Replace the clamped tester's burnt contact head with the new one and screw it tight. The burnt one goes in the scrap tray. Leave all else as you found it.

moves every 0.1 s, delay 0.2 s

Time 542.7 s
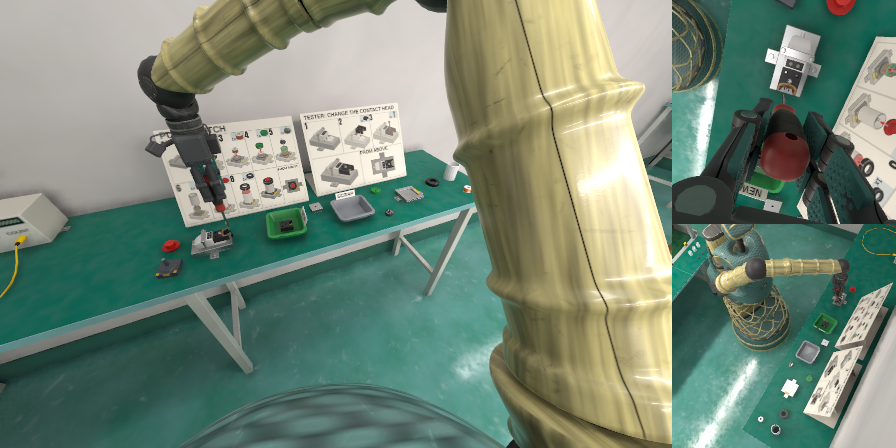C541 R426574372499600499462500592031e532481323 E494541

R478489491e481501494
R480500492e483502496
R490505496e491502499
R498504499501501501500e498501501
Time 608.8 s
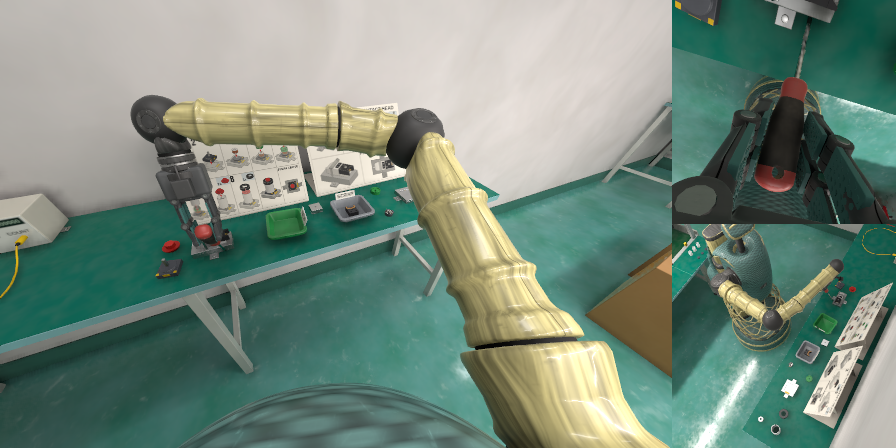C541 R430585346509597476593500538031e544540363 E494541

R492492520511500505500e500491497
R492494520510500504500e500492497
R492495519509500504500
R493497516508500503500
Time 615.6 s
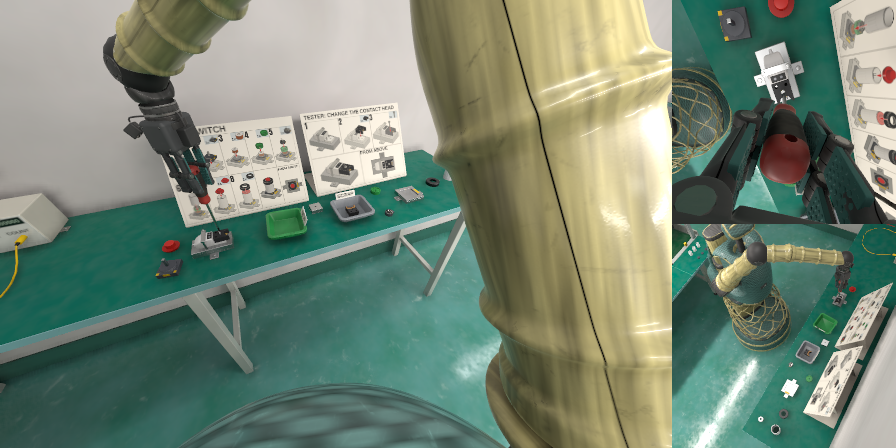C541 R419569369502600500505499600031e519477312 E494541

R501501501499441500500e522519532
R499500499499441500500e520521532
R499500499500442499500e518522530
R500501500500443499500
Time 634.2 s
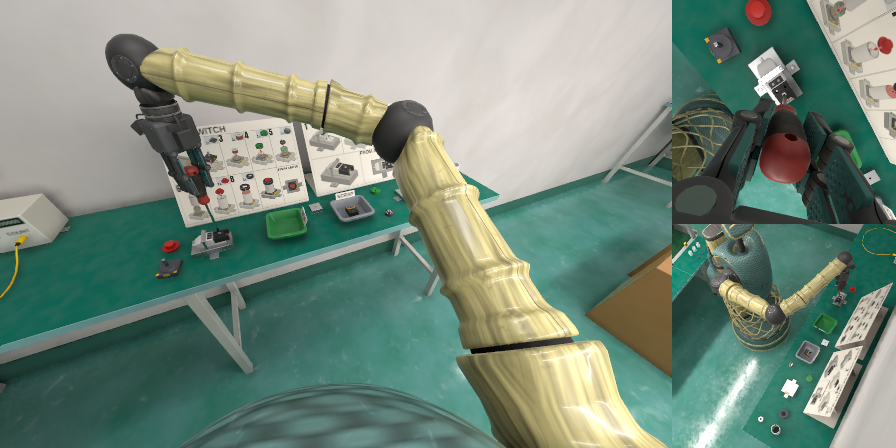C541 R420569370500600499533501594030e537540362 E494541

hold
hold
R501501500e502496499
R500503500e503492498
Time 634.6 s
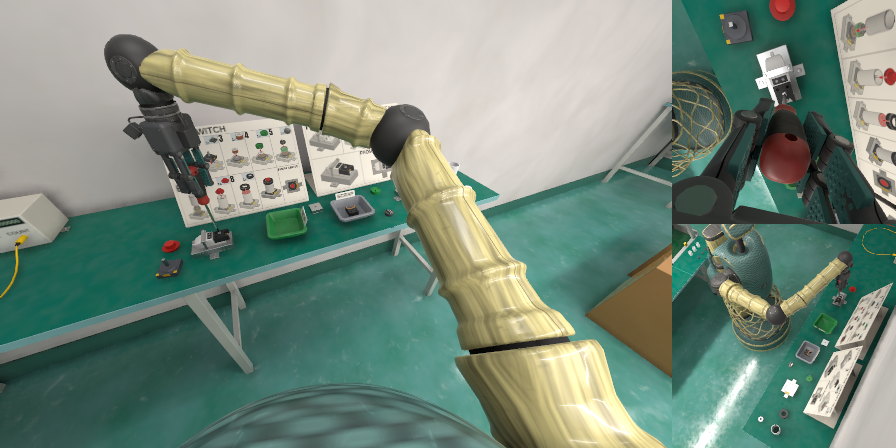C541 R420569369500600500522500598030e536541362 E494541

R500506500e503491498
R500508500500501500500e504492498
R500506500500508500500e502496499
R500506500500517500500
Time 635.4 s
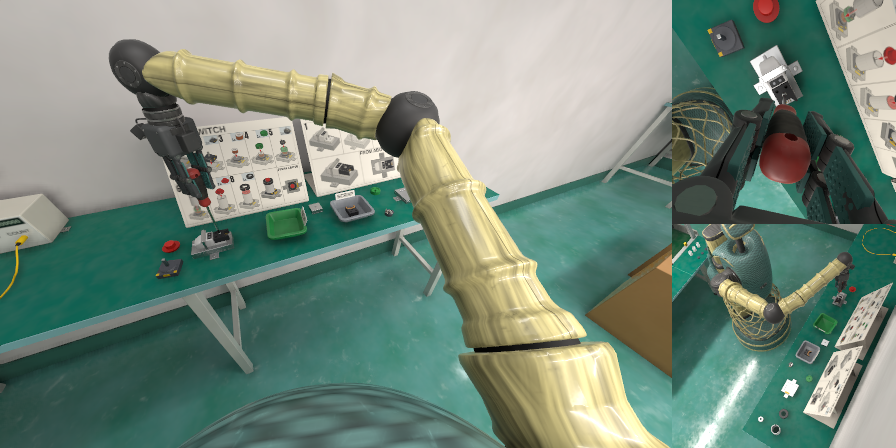C541 R420571369499600500555501584030e539533360 E494541

R499506500500551499500e501488495
R500506500500551500500e501487495
R500506500500552500500e501486494
R499506500500553499500e499484493
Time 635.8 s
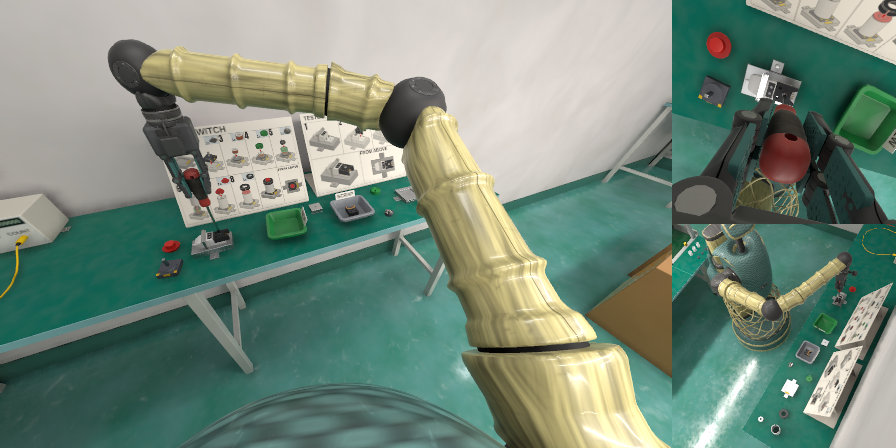C541 R420571369499600500598501522030e539527358 E494541

R499506500500554499500e498483492
R499506500500554499500e498483491
R500506501500554499500e498483491
R500506501499554499500e497482490
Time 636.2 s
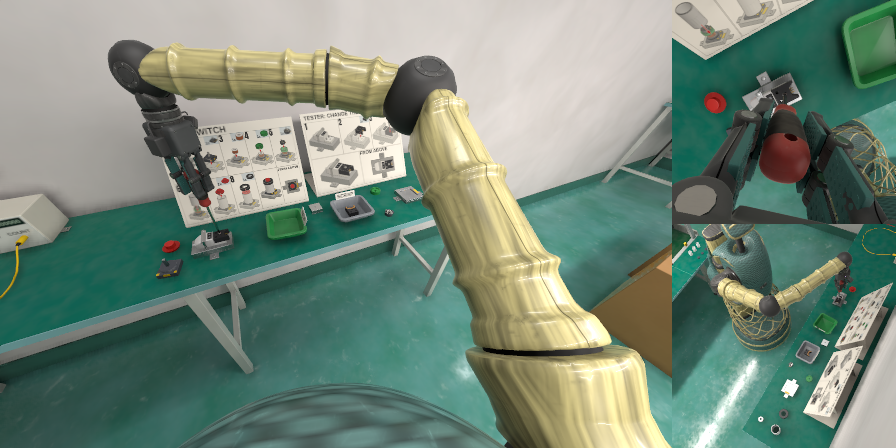C541 R419571369499600500584501445030e539519354 E494541

R500506500499554500500e497481489
R500506500500554500500e497481488
R500506500500554499500e495481487
R499505501500554499500e494480486
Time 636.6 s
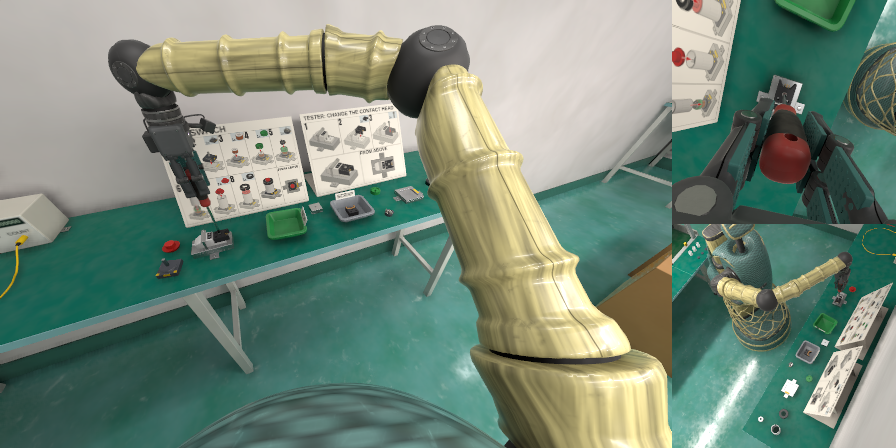C541 R419571369499600500518501402030e539510349 E494541

R499505501500555500500e493479485
R500505501500556500500e493478483
R501505500501557499500e492477481
R500505500501557499500e489477479
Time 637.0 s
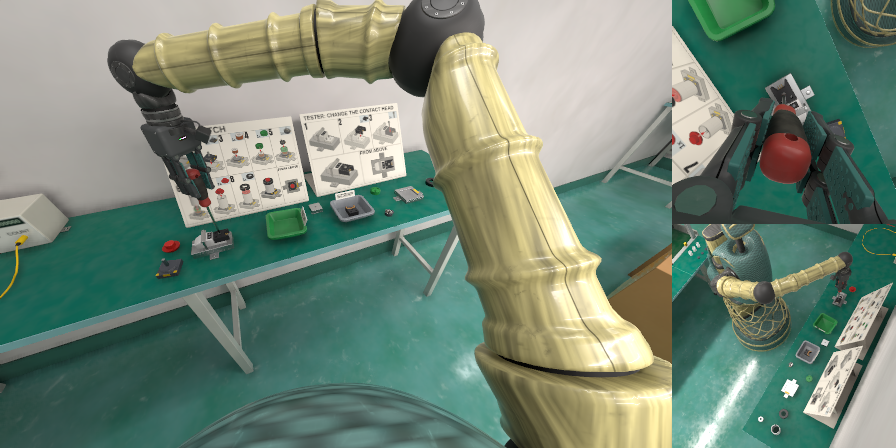C541 R419571369499600500441499420030e536501343 E494541

R500505500501556499500e487476477
R501505500501556499500e486476475
R501504501500558499500e484477474
R501504501500558499500e482478473
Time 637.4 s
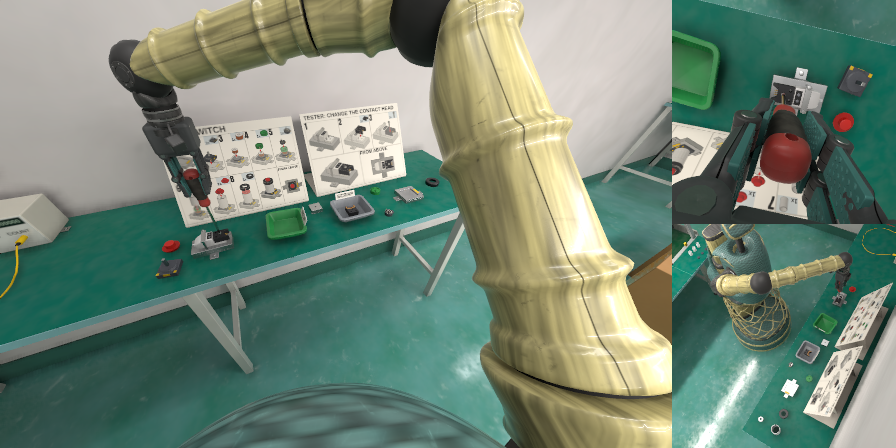C541 R419571369499600500400499491030e533491333 E494541

R501504500500553498500e483482475
R501504499501547498500e486488482
R501504499500547498500e486488481
R501504500499552499500e481485475
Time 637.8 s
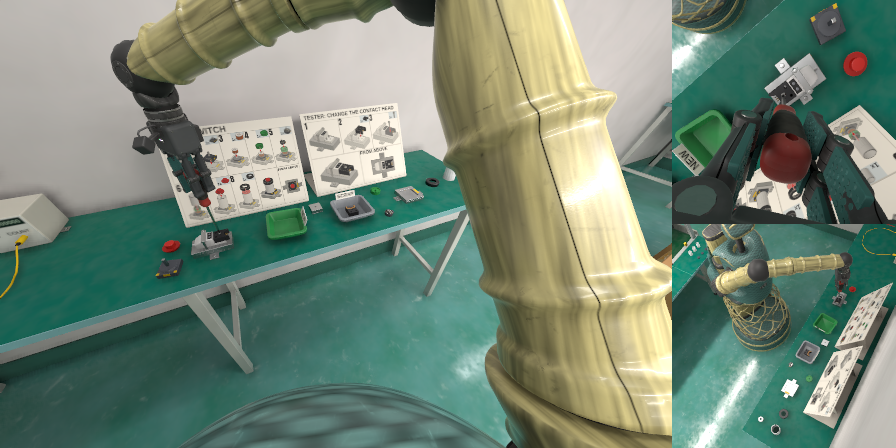C541 R419571369499600500425499567030e527483324 E494541

R500503499500557499500e477484469
R500503498500559499500
R501503499500550499500e477488470
R501503499500528499500
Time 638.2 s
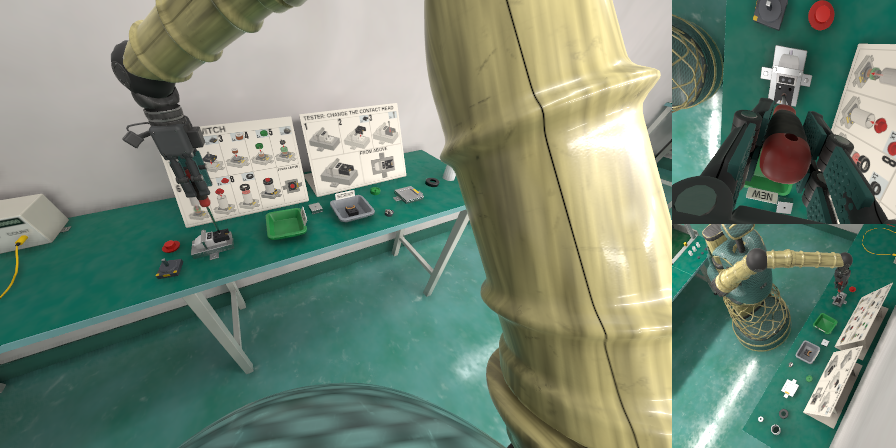C541 R419571369499600500496500600030e519476311 E494541

hold
hold
R500498500500495499500
R499494500500487499500
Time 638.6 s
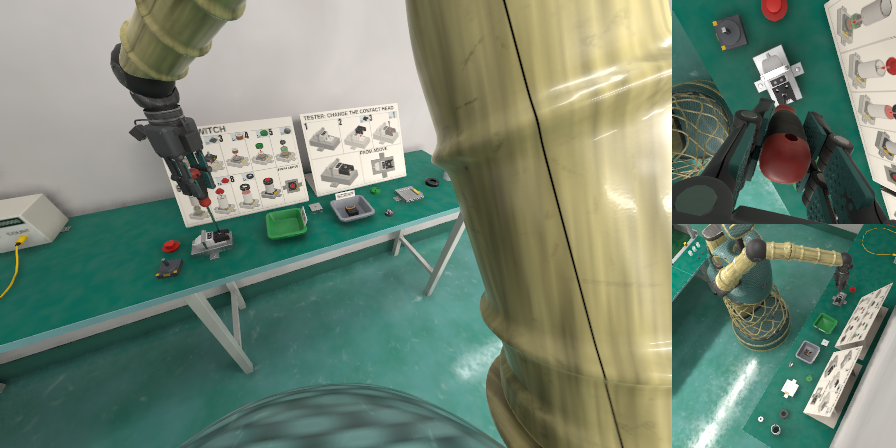C541 R419572369499600499531501595030e515475307 E494541

R499494500500470500500e514506517
R500497500500453500500e522512528
R501500501500445500500
R499500500499444500500e520518532
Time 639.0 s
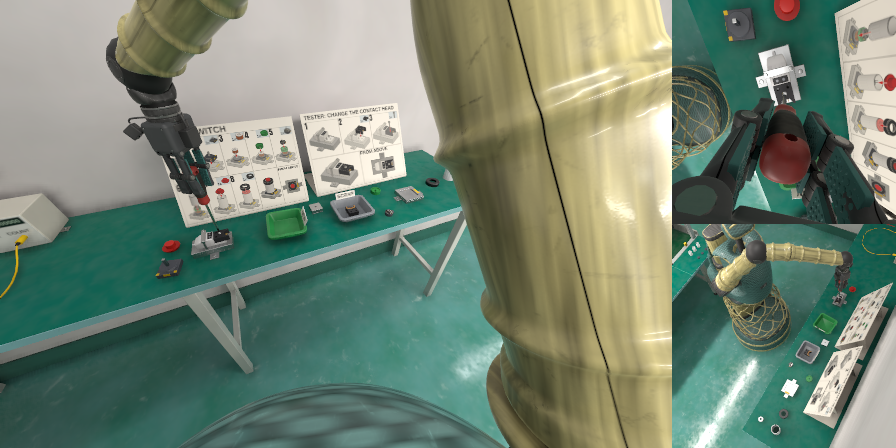C541 R419570369500600500498500600030e521477314 E494541

R499500499499444500500
R500501500500444500500e517521530
R499501500500444500500
R499500500500444499500e512523527
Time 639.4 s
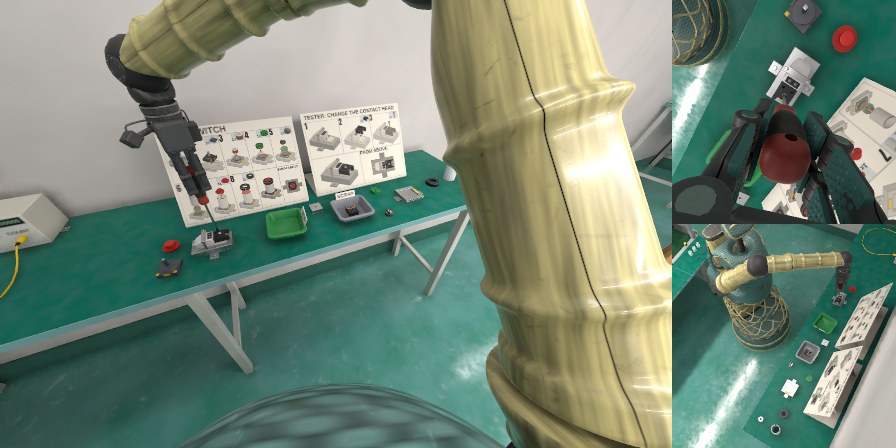C541 R419570369500600500423500564030e529485327 E494541

R499500499500444499500
R500501500499444500500e510524523
R500500499499443500500e509525523
R500500500500444500500e508524521
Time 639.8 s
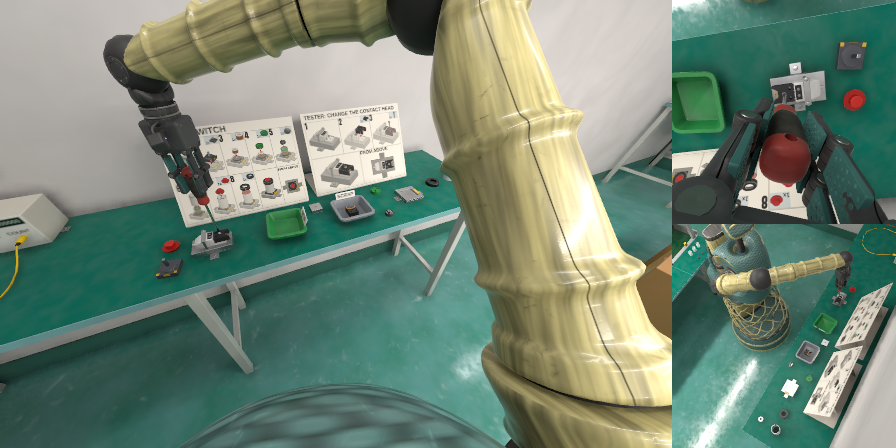C541 R419570369500600500401500484030e534495337 E494541

R499500499500445500500
R499501498500446499500e504523517
R500500499500446499500
R500501500500446500500e504522515
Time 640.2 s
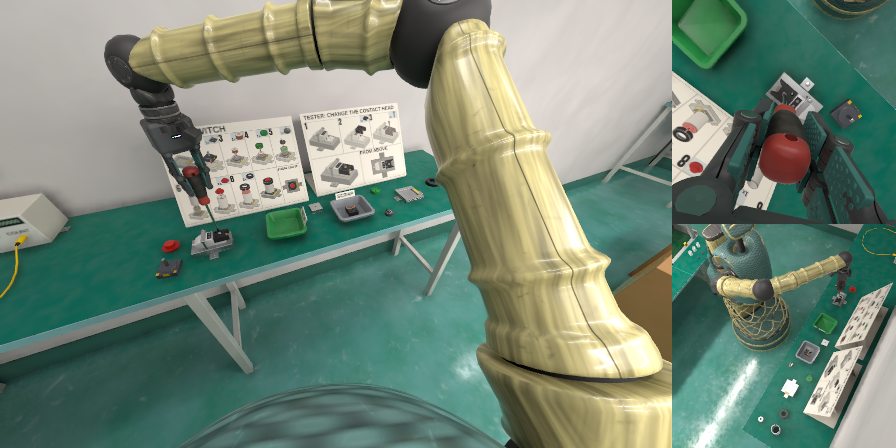C541 R419569369500600500447500416030e537505346 E494541

R500500500499447500500
R500500499499447499500e502522513
R500500499500446500500
R500501499500446500500e501521511
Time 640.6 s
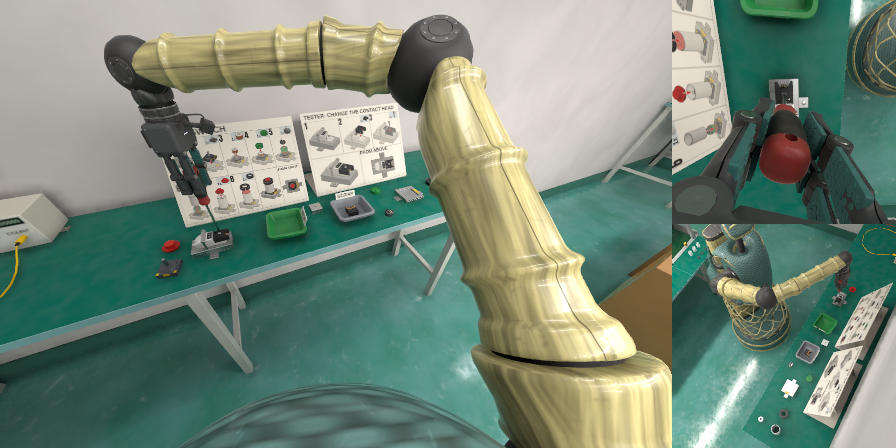C541 R419569369500600500525500403030e538514352 E494541

R500500499500447500500
R500500500500448500500e499518509
R500499500500458500500
R500500500500479500500
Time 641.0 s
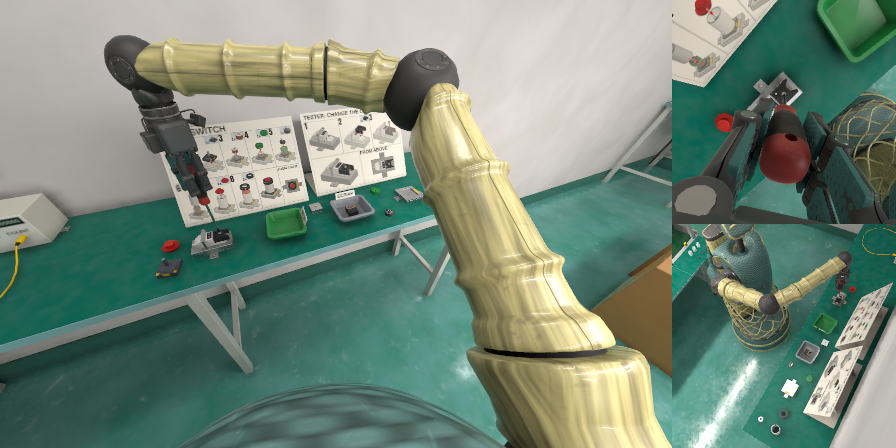C541 R419569369499600500587501451030e539523356 E494541

hold
hold
hold
R501501499
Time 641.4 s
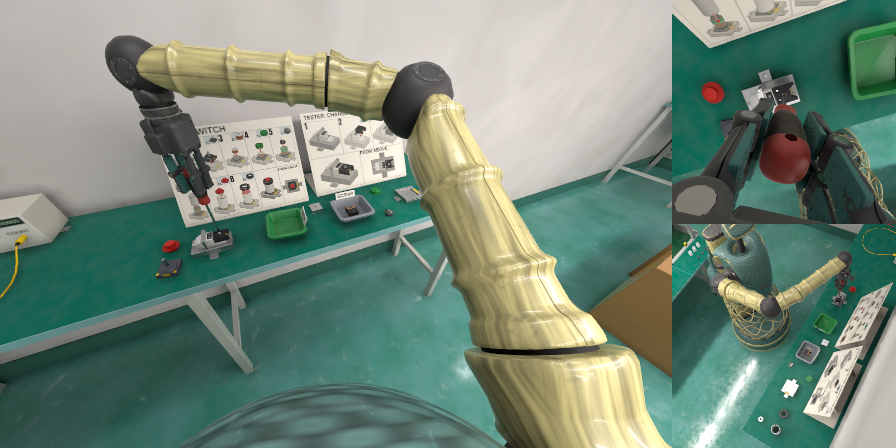C541 R419570369499600500597501478030e539524357 E494541

R500503499
R500506500e499506503
R500508500500501499500
R500506500500507500500
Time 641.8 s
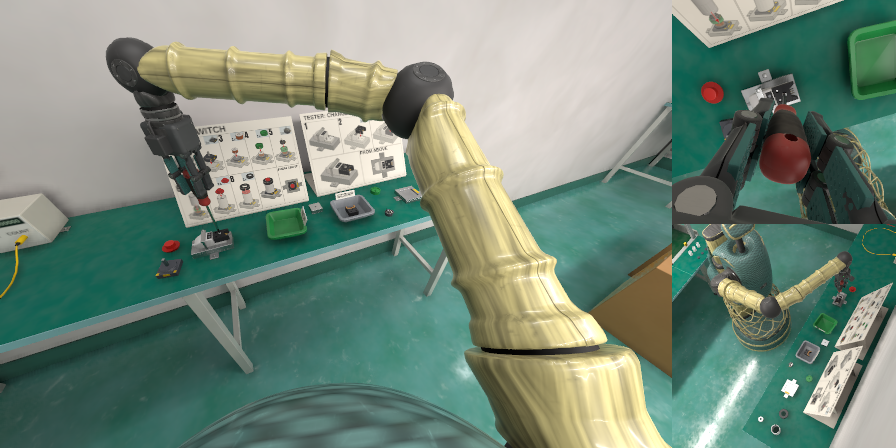C541 R419571369499600500597501477030e539525357 E494541

R500506500500517500500
R499506500500533499500e499493496
R499506500500546499500e498489494
R499506500500552500500e498484492
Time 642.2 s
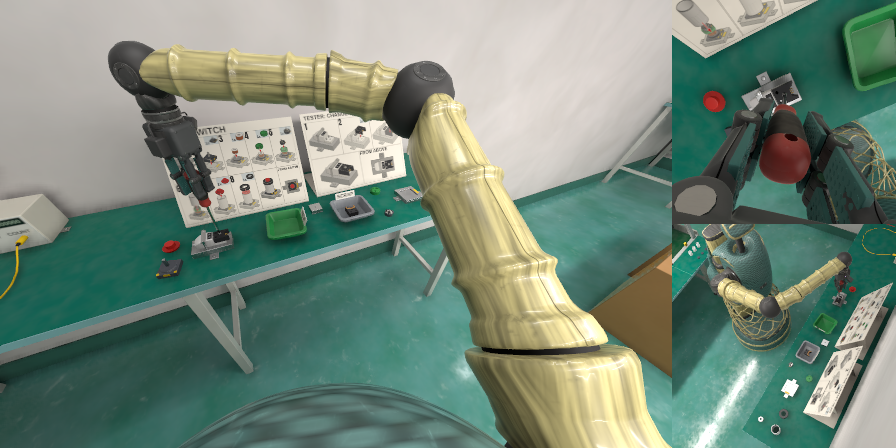C541 R419571369499600501588501452030e539523356 E494541

R500506501499554500500e498483491
R499506501499555500500e497482490
R499506501500555499500e496482489
R499506500500555499500e496481488
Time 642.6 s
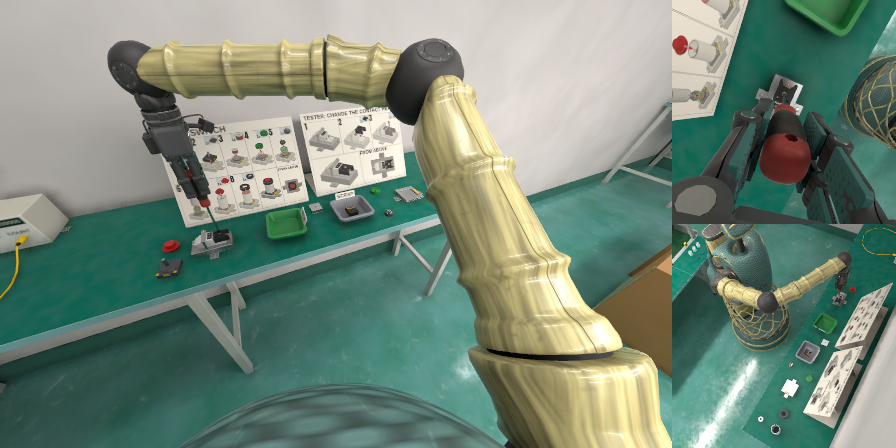C541 R419571369499600500528501404030e539515352 E494541

R500506501500555500500e496480487
R500506501500556500500e496479486
R500506501500558500500e495478484
R500505501500549500500e495481486
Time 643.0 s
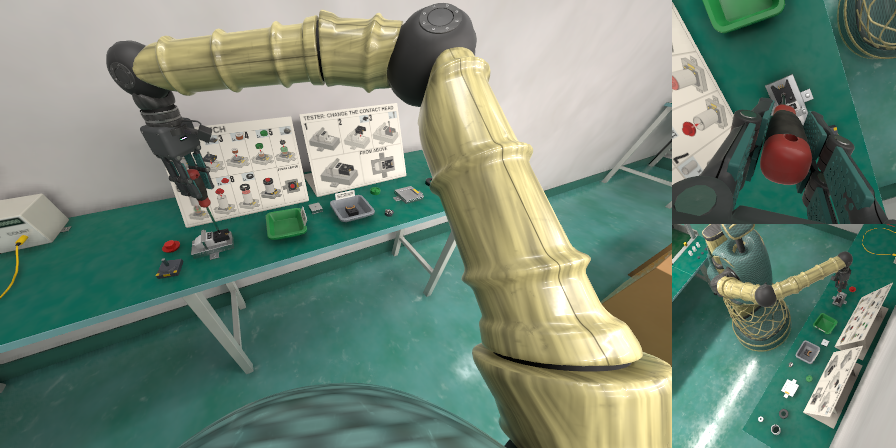C541 R419571369500600500451500413031e537506347 E494541

R500504501500533500500e496488490
R500504501500524500500e497492493
R500504501500522500500
R500504500500521499500
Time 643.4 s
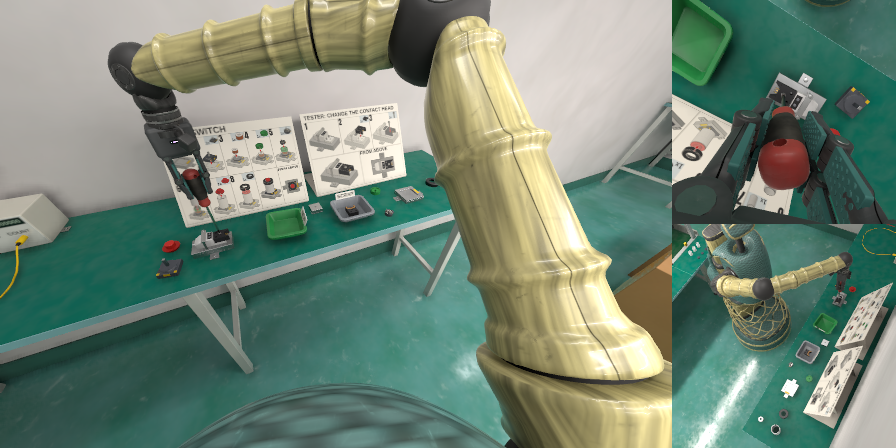C541 R419572369499600500412500453030e536500342 E494541

R500504500500521499500
R500504500500521499500e496493493
R501503501500522500500e497494494
R501503501500522500500
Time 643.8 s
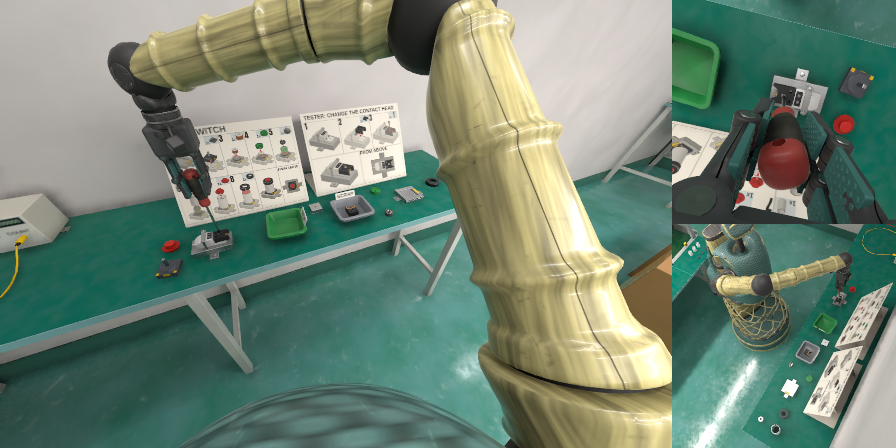C541 R419572369500600500403500476031e534497339 E494541

R501503501500521500500
R500503500501521499500e495492492
R500503500501521499500
R501503501500522499500
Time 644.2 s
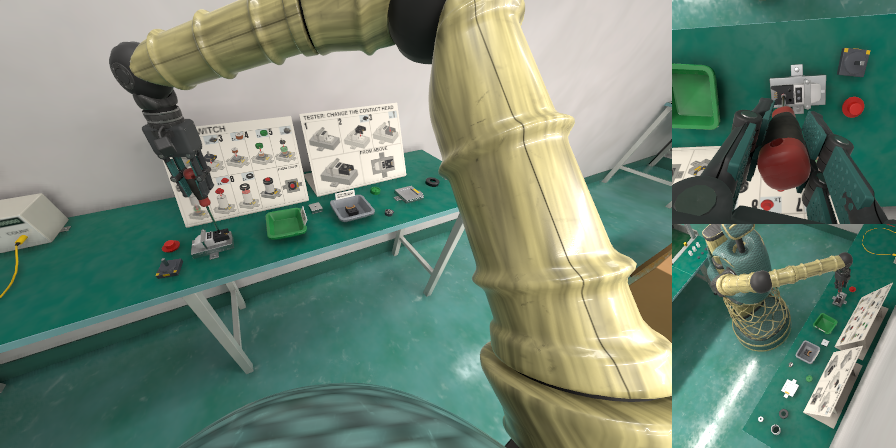C541 R419572369500600500400500504030e533493336 E494541

R501503501500522500500
R500503500500522499500
R500503500501522499500e493492490
R500503500500523499500
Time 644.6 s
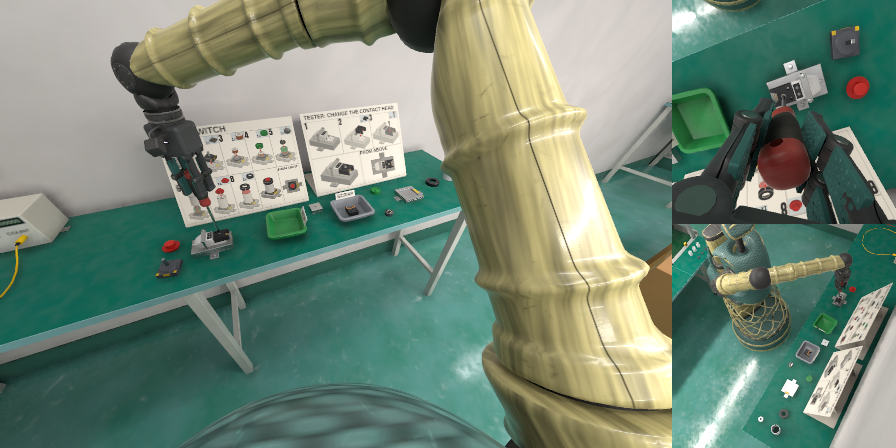C541 R419572369499600500405499531030e531490332 E494541

R501503500500523499500
R501503500500522499500
R501503500500523499500e493492491
R500500500500498500500
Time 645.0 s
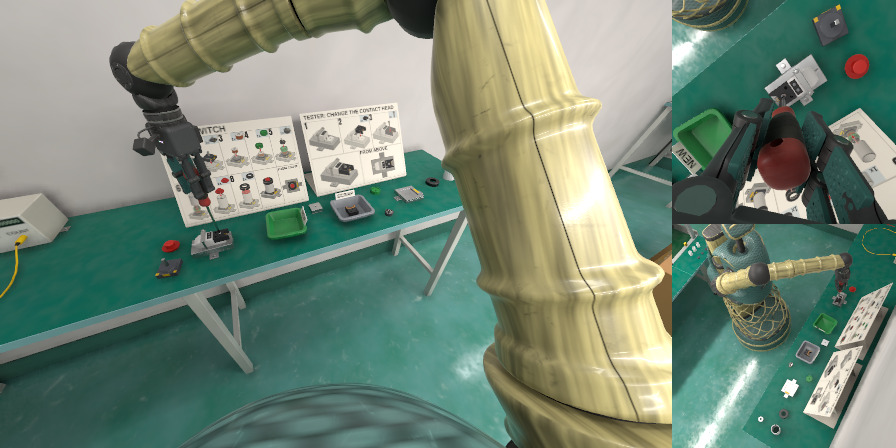C541 R419572369499600500417499556030e530487328 E494541

hold
hold
hold
hold
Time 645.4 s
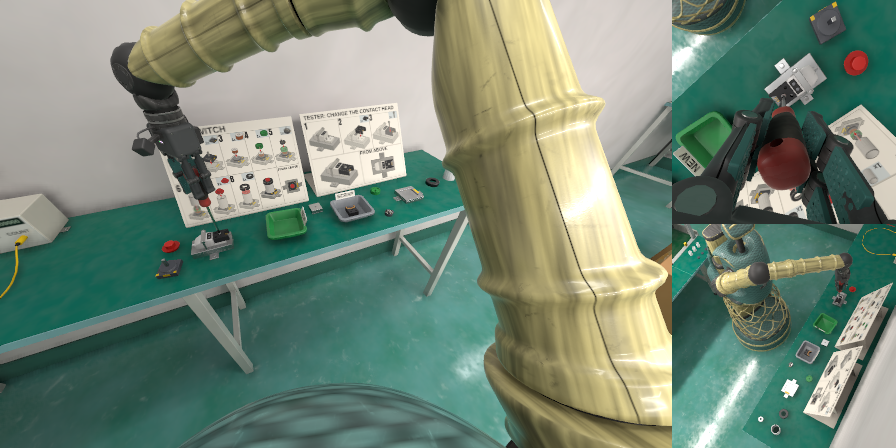C541 R419572369499600500416499554030e530487329 E494541

R500487500
R504475501
R521476505499502501500e522493498
R540486511497504502500e540495504
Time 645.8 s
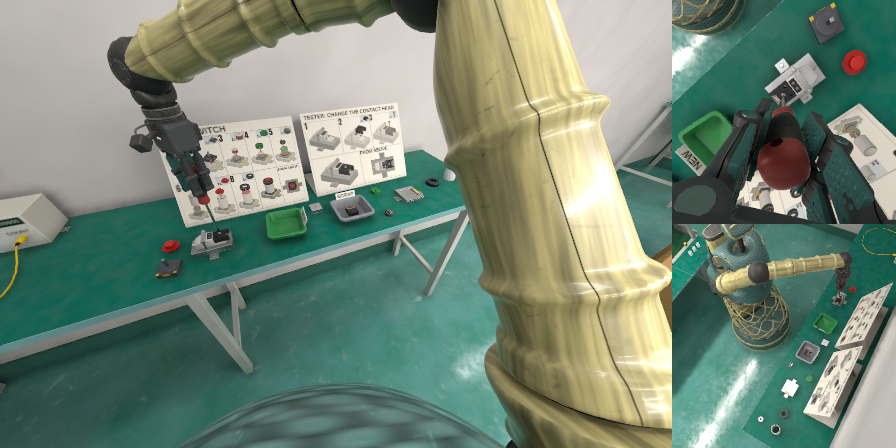C541 R420567369499600500416499554030e531485327 E494541

R554495517496505502500e550496506
R559499517496506502500e554498506
R559501516497506502500e555500504
R559500517497506502500e554502502
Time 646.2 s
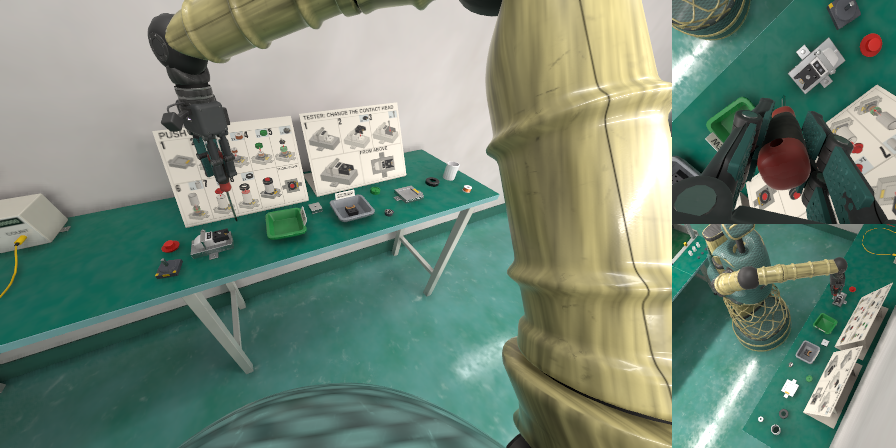C541 R441563375496600496420499560030e551483329 E494541

R560500517496506502500e553504501
R559500517496506502500e552505500
R559500517497506502500e551506498
R559500517497505502500e549508496
